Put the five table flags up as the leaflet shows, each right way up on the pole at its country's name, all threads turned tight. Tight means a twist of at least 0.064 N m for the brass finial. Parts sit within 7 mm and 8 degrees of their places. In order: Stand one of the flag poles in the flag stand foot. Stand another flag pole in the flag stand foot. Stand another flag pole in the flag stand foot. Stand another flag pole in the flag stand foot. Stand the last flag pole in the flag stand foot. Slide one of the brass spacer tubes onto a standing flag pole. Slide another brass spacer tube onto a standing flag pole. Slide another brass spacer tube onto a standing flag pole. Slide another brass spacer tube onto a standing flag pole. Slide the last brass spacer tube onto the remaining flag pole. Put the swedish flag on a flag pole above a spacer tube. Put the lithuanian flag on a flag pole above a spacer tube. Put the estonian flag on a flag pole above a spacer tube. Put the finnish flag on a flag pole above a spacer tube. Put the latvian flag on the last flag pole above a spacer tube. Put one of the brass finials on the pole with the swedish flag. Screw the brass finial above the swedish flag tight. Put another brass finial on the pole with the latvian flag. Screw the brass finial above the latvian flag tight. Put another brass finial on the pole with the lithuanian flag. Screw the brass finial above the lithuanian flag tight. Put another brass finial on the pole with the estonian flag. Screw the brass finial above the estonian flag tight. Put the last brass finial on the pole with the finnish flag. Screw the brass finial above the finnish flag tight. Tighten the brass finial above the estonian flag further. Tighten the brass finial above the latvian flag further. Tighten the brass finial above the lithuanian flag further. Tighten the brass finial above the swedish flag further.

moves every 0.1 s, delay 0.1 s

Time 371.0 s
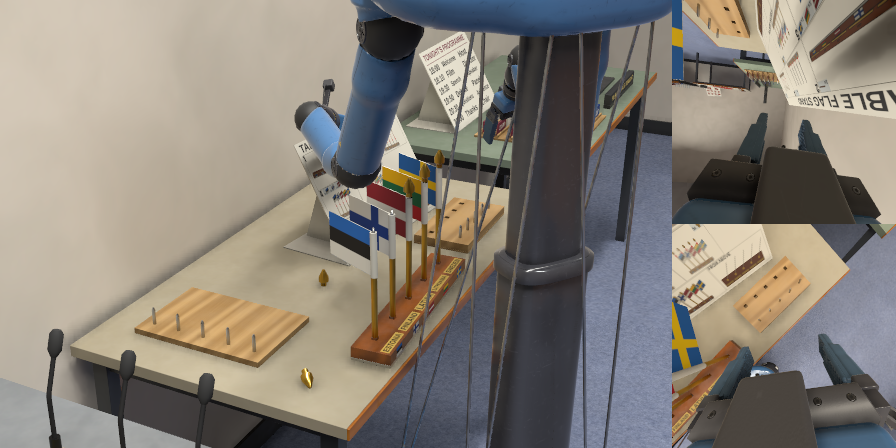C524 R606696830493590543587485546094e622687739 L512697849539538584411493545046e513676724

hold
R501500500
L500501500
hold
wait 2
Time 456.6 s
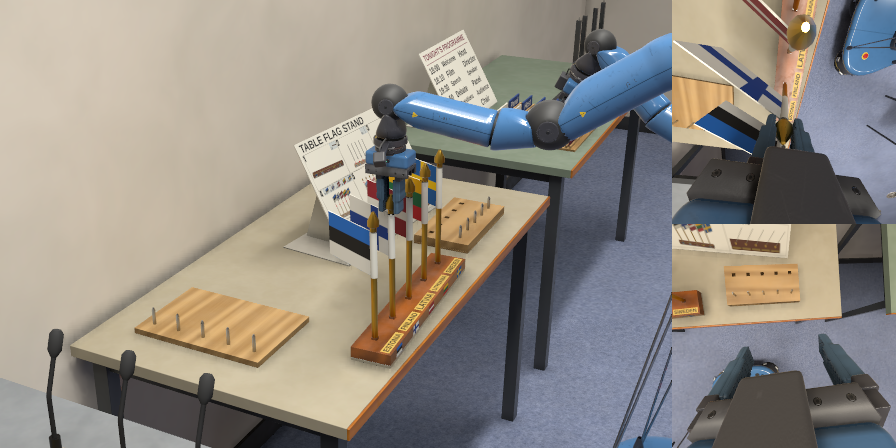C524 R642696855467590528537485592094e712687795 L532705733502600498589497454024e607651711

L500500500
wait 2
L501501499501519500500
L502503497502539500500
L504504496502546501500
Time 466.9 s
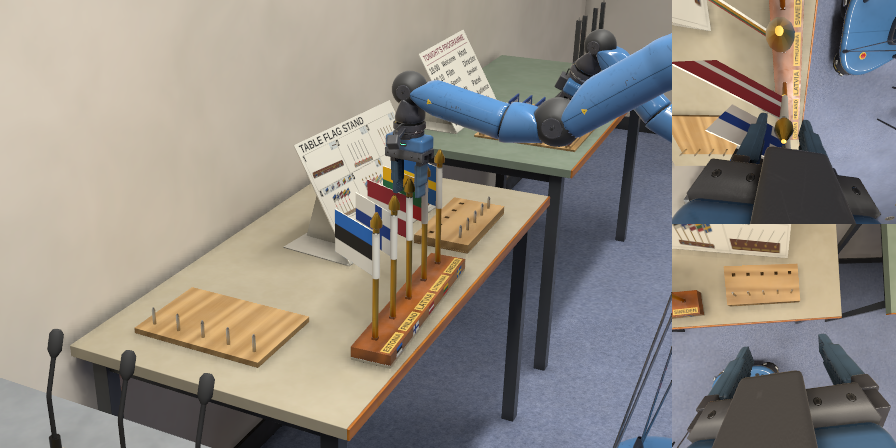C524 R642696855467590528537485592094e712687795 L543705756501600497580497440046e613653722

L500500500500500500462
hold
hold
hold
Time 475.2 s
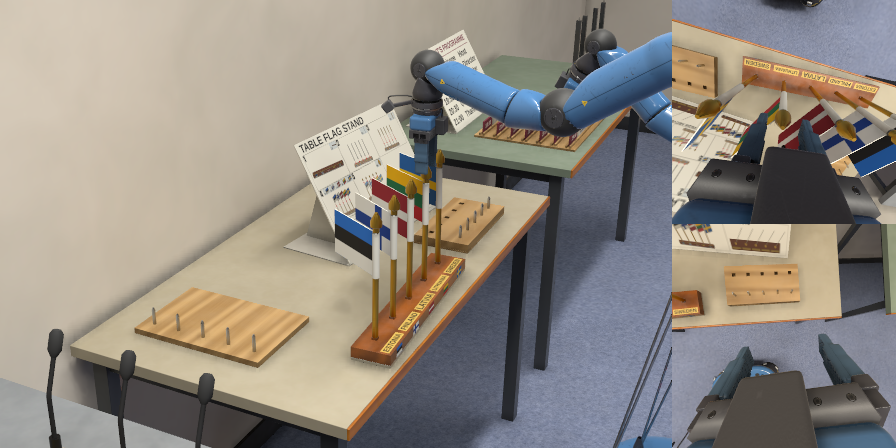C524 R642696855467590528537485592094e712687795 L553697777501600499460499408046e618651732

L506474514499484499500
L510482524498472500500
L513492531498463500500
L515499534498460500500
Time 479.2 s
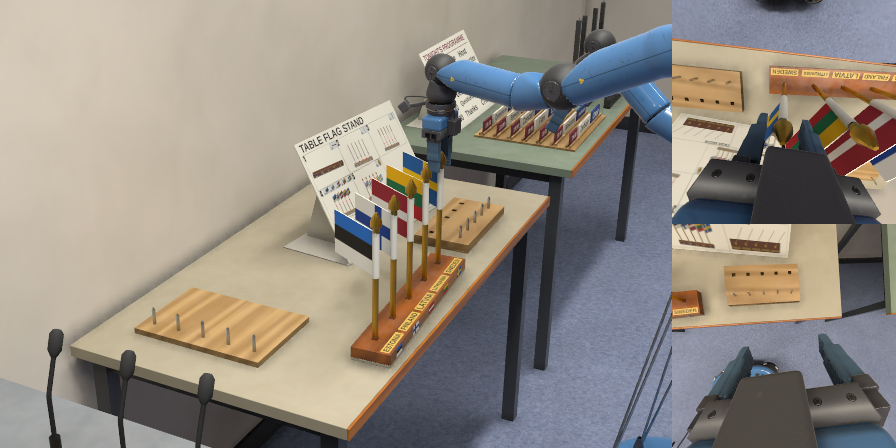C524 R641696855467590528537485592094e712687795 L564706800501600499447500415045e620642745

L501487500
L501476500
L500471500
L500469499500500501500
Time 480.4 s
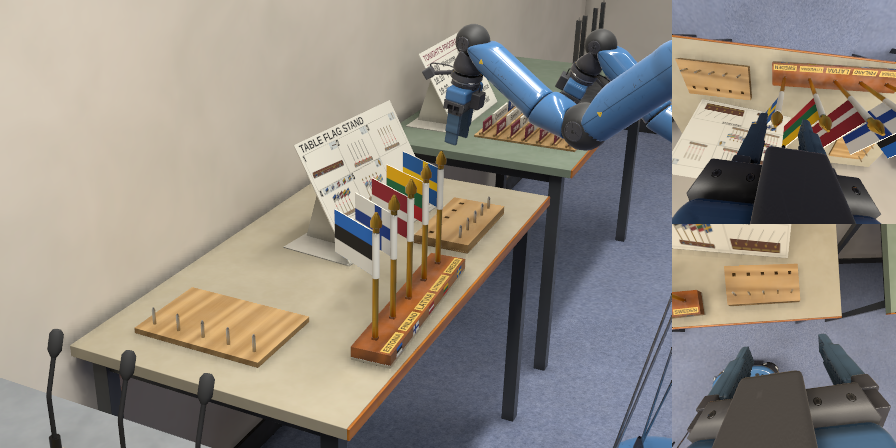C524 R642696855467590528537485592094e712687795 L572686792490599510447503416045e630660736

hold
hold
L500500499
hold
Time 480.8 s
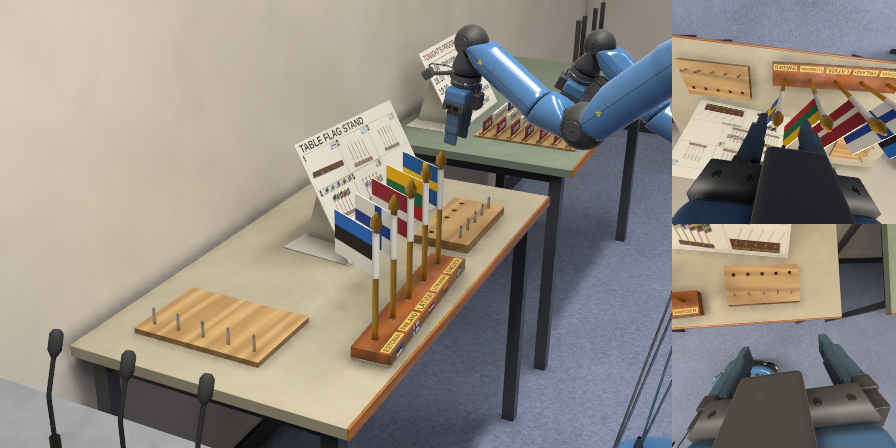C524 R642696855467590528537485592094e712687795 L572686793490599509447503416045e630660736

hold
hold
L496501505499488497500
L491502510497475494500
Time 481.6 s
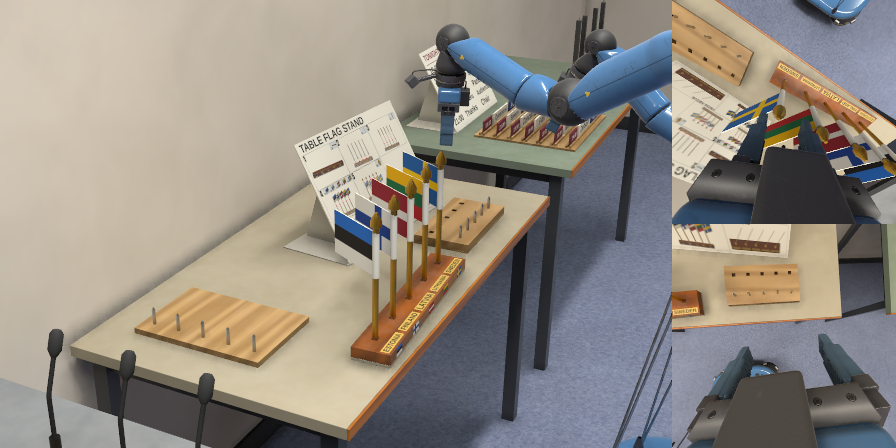C524 R642696855467590528537485592094e712687795 L566689798499600501495501400045e624649742

L495525504499485499500
L499526501
L501525500
L501521500500501500460
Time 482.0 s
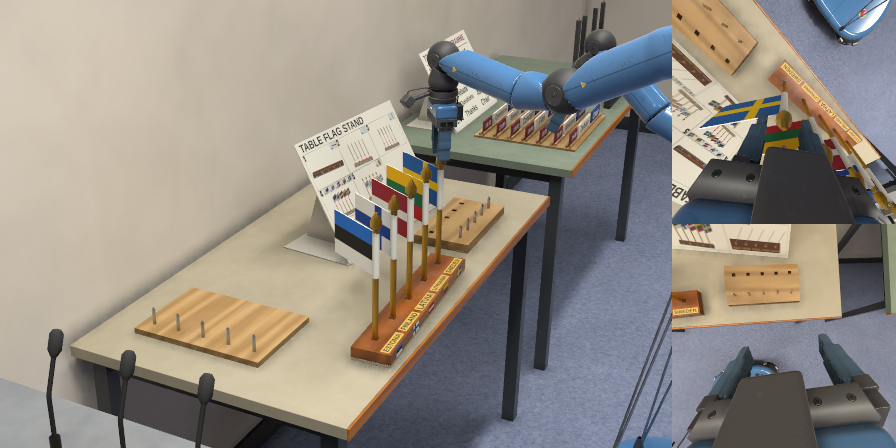C524 R642696855467590528537485592094e712687795 L564700800500600499514499401045e621644744

L500512500500501500460
L500504500500500500460
L500500500
hold
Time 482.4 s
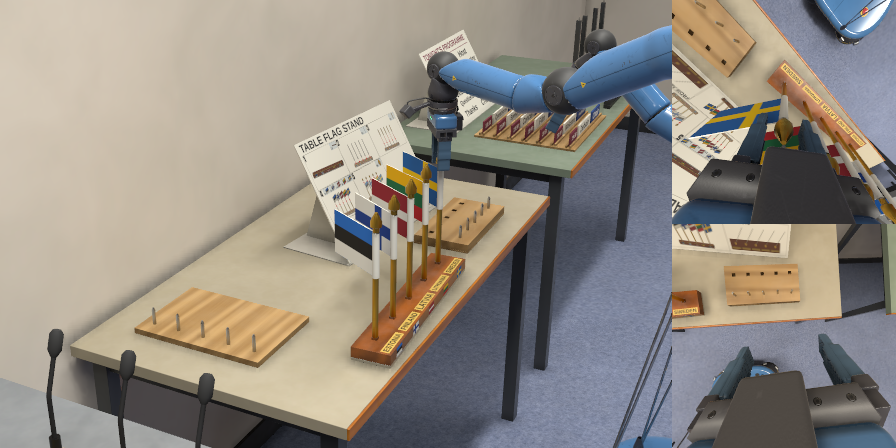C524 R642696855467590528537485592094e712687795 L564705800501600499513499401045e621644744

hold
L500499500501500500463
hold
L500499500500500500500
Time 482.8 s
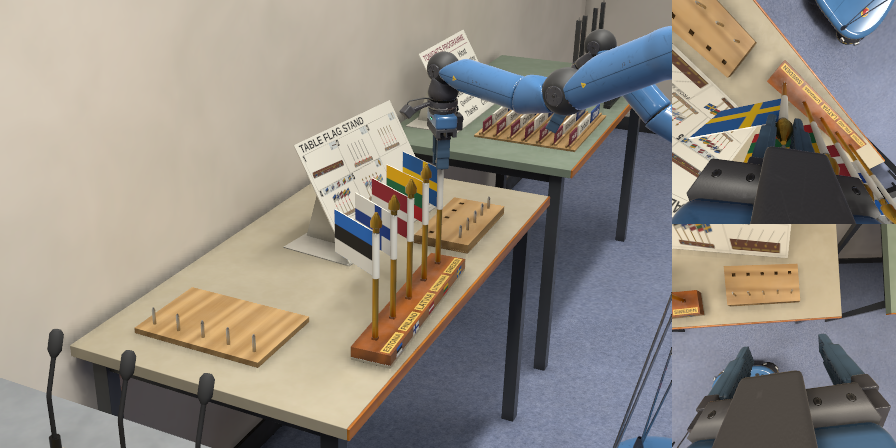C524 R642696855467590528537485592094e712687795 L564705800501600500513500401024e621644744

hold
hold
hold
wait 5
L500500500500506500500
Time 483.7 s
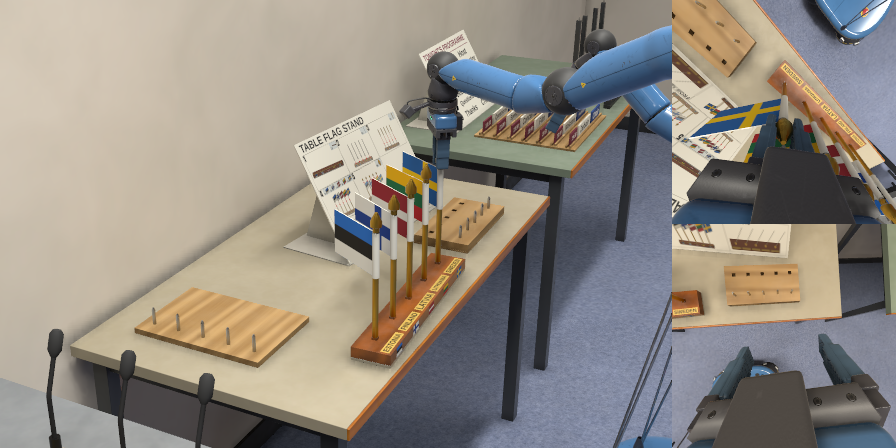C524 R642696855467590528537485592094e712687795 L564705800501600500513500401023e621644744

L500501500500513500500
L500503500500524500500
L500504499500532500500
L501503499500532500500
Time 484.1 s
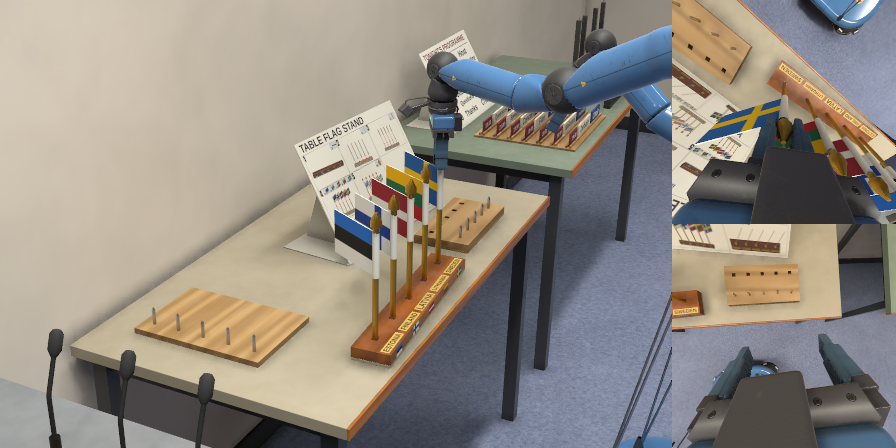C524 R642696855467590528537485592094e712687795 L564705800500600500494500400024e621643745

L501503500500527499500
L500503500500516499500
L500503499500506500500
hold
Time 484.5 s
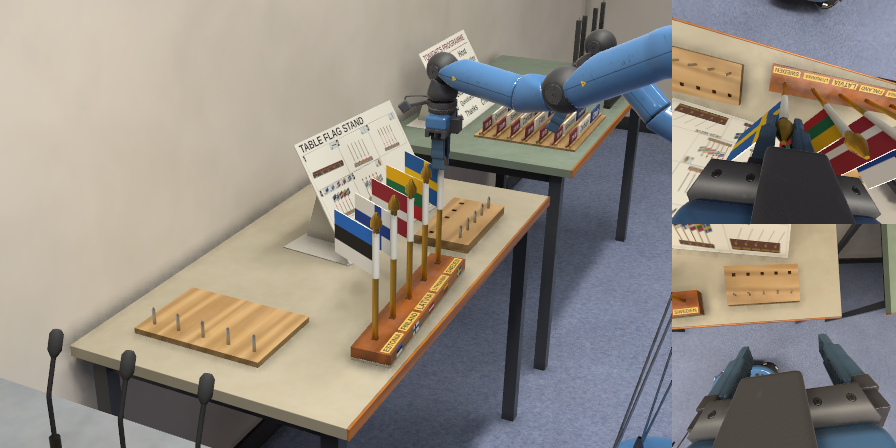C524 R642696855467590528537485592094e712687795 L564705800501600500459500409024e621643745

hold
L501502500499501500522
hold
hold
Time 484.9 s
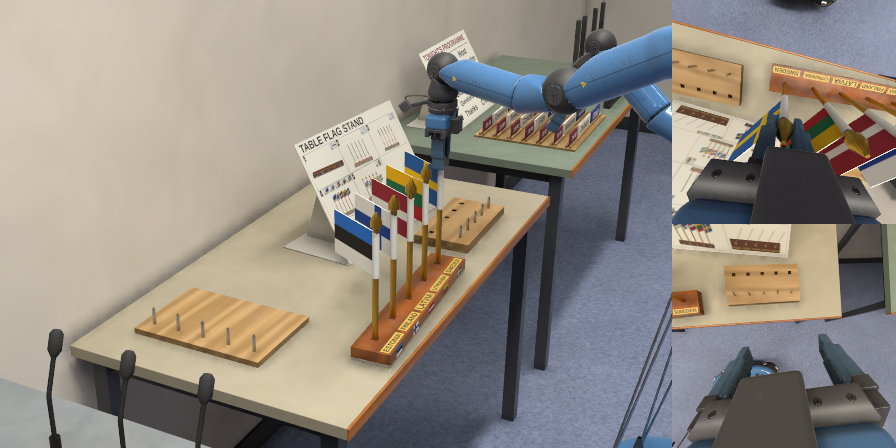C524 R642696855467590528537485592094e712687795 L564705800500600500458500409024e621643745

L500502499
hold
hold
L501497500
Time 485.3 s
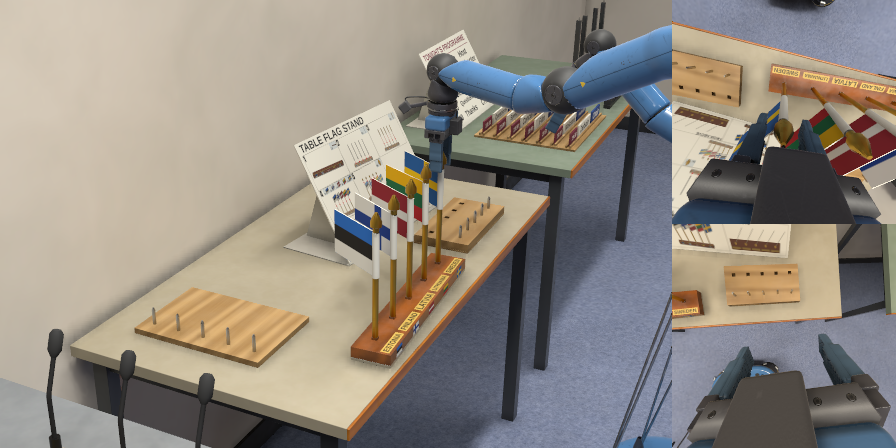C524 R642696855467590528537485592094e712687795 L564706800500600499457499410046e621643745

L501487500
L500477500
L499471500
L501469499
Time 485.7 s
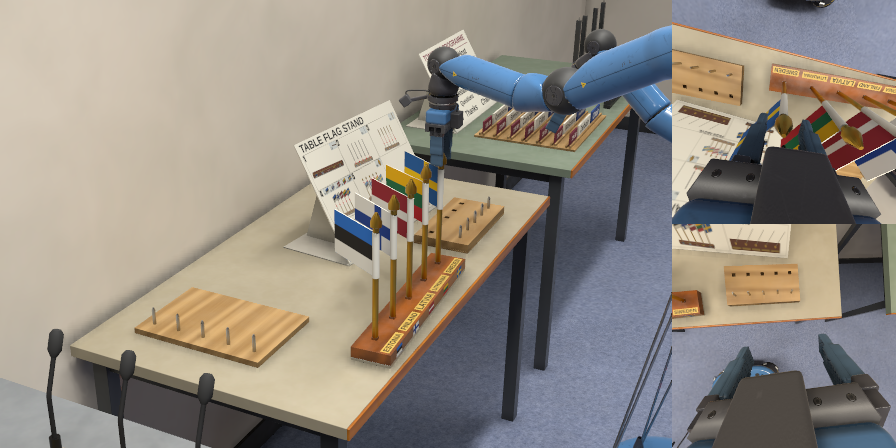C524 R642696855467590528537485592094e712687795 L564701800500600499457499410046e621644745

L507469493502500502500
L513473487505500504500
L518484482507500506500
L518494482508500508500
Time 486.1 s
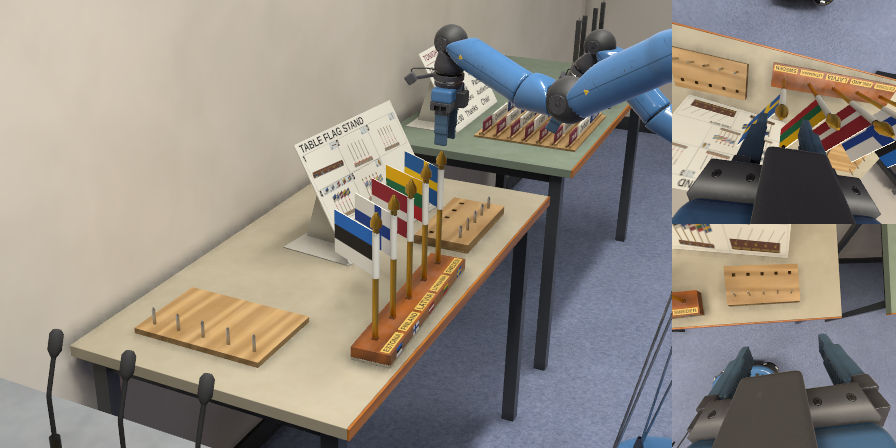C524 R642696855467590528537485592094e712687795 L567688798497600503457501410046e624650742

L512500488505500505500
L505501496
L500501500
hold
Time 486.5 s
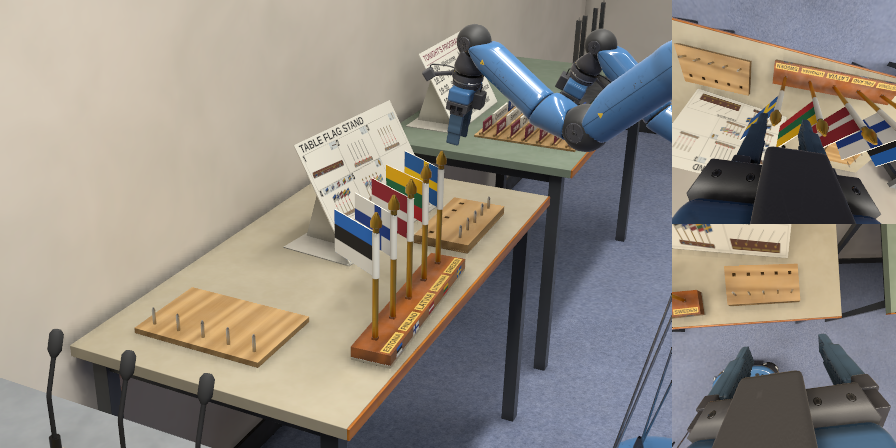C524 R642696855467590528537485592094e712687795 L572686792489599511457505410046e631661735

hold
hold
L501499499
hold
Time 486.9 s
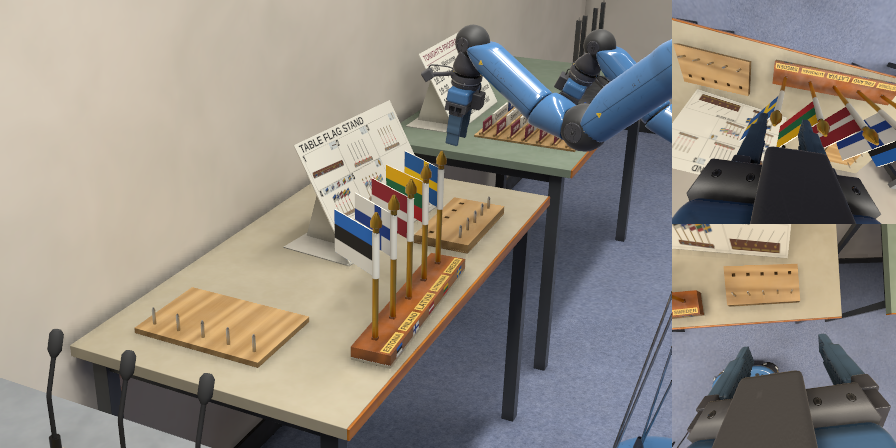C524 R641696855467590528537485592094e712687795 L572686793490599510457505410046e630660735

hold
hold
hold
hold
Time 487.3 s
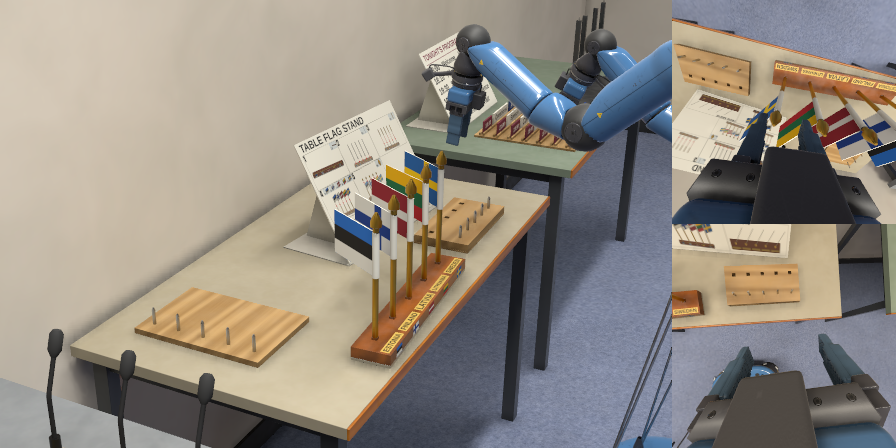C524 R642696855467590528537485592094e712687795 L572686792490599510457505410046e630660735

hold
hold
hold
hold
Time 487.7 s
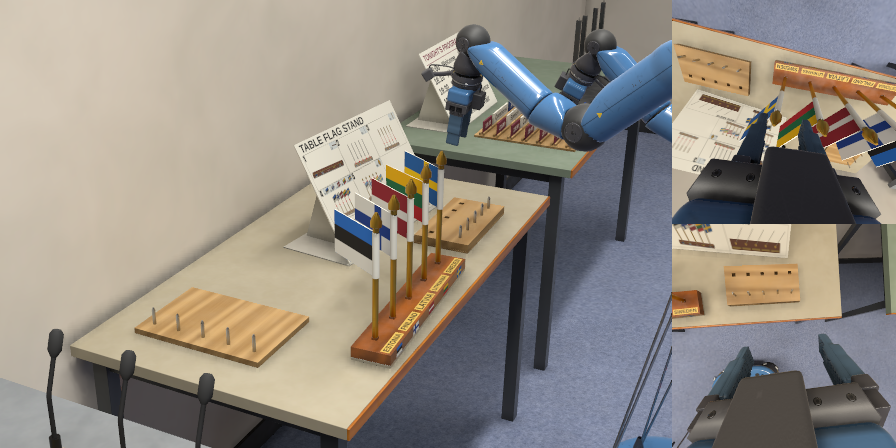C524 R642696855467590528537485592094e712687795 L572686792490599510457505410046e630660735

hold
hold
hold
hold
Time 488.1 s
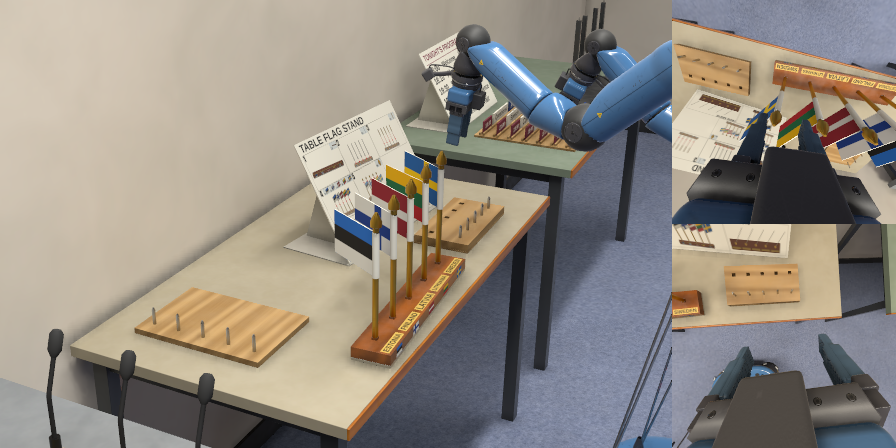C524 R642696855467590528537485592094e712687795 L572686792490599510457505410046e630660735

done
